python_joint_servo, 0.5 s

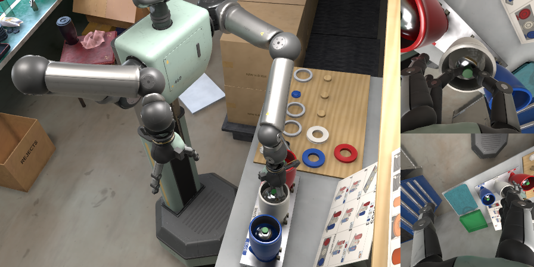R joints -2 136 22 124 -74 47 51, 383 -351 1367, -1 0 -100, 0 100 0, 126, tips 0 -75 145, 23 74 147, 0 74 147, -23 74 147. L joints 96 -6 -126 76 -55 14 -37, 531 -51 998, 1 0 -100, 85 -53 1, 14, tips 0 18 144, 23 -77 145, 0 -14 145, -23 -78 145. Torso joints 920. Base. Camera 950 -730 2300, -48 43 -76, 76 64 -12
right.servo_j([-0.028, 2.366, 0.384, 2.164, -1.284, 0.812, 0.888])
right.gripper.move(0.126)
right.move_thumb(0.000, -0.075, 0.145)
right.move_index(0.023, 0.074, 0.147)
right.move_middle(0.000, 0.074, 0.147)
right.move_ring(-0.023, 0.074, 0.147)
left.servo_j([1.684, -0.113, -2.203, 1.320, -0.963, 0.243, -0.647])
left.gripper.move(0.014)
left.move_thumb(0.000, 0.018, 0.144)
left.move_index(0.023, -0.077, 0.145)
left.move_middle(0.000, -0.014, 0.145)
left.move_ring(-0.023, -0.078, 0.145)
torso.move(0.920)
base.move(0.000, 0.000, 0.000)

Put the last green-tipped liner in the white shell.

right.servo_j([-0.028, 2.366, 0.383, 2.163, -1.284, 0.812, 0.887])
left.servo_j([1.621, -0.080, -2.098, 1.298, -1.065, 0.162, -0.246])
left.gripper.move(0.000)
left.move_thumb(0.000, -0.008, 0.130)
left.move_middle(0.000, 0.020, 0.127)
